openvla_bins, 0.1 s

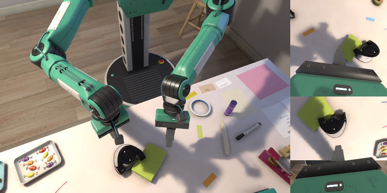R -110 134 756, -1 57 82, -83 45 -33, 0. L 85 165 755, -6 94 35, -100 -7 2, 0. Camera 808, 1 -58 -81

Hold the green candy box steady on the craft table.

135 135 125 130 127 126 1 125 134 132 124 129 130 0
